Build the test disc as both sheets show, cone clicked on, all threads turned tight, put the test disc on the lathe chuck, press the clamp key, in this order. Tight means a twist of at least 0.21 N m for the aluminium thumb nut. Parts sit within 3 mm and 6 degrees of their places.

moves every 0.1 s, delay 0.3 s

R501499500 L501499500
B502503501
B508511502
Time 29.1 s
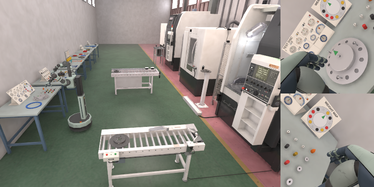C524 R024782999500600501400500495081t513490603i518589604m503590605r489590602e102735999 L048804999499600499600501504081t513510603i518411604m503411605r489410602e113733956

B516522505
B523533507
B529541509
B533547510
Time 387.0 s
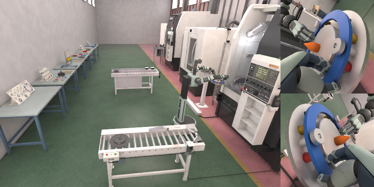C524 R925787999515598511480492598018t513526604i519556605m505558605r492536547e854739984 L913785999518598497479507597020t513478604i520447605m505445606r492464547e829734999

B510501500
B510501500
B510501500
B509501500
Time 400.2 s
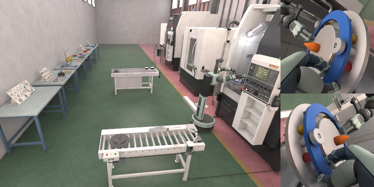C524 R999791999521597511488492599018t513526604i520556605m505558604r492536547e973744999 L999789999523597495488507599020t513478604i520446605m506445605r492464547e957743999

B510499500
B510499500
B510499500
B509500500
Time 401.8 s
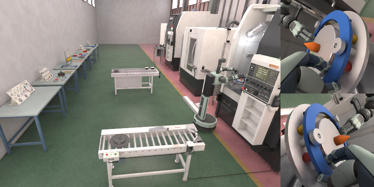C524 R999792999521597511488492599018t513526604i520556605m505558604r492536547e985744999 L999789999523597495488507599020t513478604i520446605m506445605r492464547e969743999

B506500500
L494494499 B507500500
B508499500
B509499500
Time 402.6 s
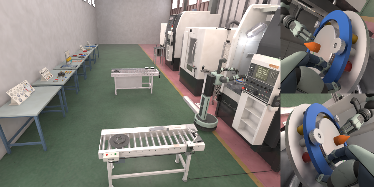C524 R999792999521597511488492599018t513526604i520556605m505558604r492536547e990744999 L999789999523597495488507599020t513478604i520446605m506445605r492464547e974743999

B511499500
B510500500
B509500501
B509499500
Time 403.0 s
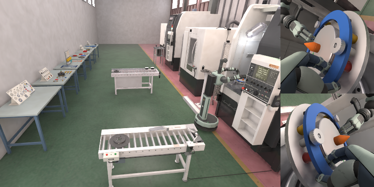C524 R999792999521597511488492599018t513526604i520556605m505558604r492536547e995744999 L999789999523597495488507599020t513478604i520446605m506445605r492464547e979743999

Lt500473489 B509499500
B509500500
B508500500
B506499500
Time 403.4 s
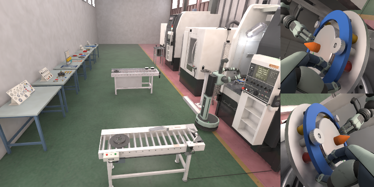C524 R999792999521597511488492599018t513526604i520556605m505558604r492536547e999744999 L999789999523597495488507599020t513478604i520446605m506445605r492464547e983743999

B505499500
B504500500
B503500500
hold
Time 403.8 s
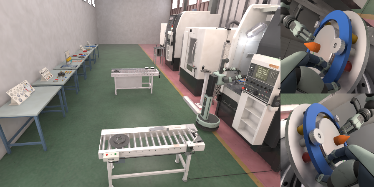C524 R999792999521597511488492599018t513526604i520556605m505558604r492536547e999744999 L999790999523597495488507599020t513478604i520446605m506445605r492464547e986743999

hold
B501500500
B502500500
B504500500
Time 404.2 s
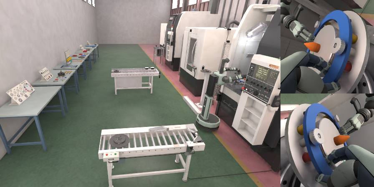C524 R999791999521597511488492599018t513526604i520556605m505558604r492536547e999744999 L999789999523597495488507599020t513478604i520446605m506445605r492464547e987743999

B505500500
B506500500
B507500500
B508499500
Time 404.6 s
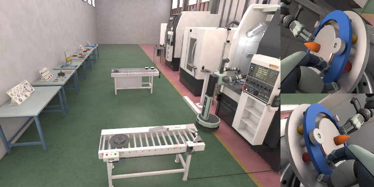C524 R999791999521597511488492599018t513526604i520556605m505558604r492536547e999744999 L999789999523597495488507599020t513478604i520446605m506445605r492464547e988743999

B509499500
B510499500
B510500500
B510500500
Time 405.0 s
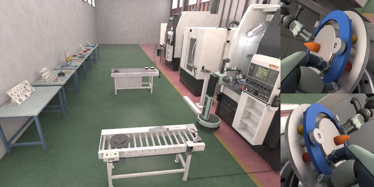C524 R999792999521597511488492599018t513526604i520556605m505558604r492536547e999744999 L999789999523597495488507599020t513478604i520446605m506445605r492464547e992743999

B510499500
B511499501
B510500501
B510500500
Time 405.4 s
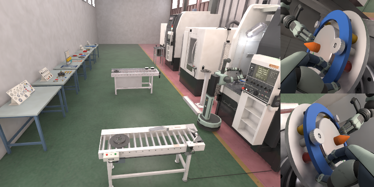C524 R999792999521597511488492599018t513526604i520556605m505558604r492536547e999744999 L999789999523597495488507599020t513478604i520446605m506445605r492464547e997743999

L493494499 B509499500
B508499500
B507499500
B507500500
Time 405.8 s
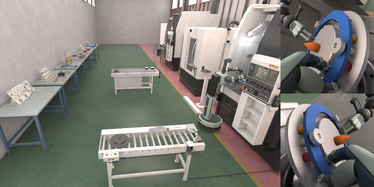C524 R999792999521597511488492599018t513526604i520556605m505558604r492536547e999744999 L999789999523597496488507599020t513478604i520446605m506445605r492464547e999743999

B506500500
B504500500
B503500500
hold
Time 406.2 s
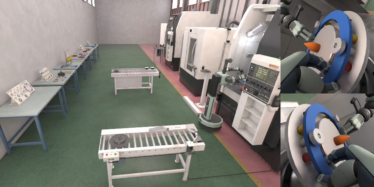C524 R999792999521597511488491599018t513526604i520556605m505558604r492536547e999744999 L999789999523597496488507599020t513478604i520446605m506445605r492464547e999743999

hold
hold
B501500500
B503499500
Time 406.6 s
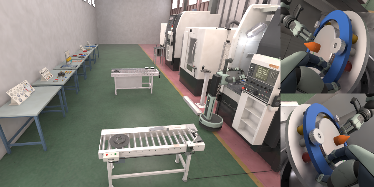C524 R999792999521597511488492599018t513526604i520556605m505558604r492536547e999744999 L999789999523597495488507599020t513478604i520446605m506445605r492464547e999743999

B504499500
B504500500
B505500500
B506500500
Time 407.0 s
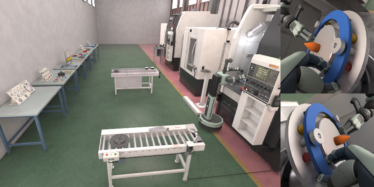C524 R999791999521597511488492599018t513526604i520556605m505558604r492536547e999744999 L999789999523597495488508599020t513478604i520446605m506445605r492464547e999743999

B506500500
B506500500
B507499500
B508499500
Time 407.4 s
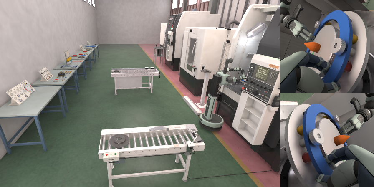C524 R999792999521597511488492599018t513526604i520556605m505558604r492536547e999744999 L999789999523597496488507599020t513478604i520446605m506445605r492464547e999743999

B509499500
B510500500
B510500500
B510499500
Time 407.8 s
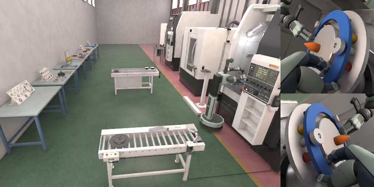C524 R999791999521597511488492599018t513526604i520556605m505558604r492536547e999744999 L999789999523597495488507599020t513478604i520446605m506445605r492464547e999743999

B510499500
B510500500
B510500500
B511499500
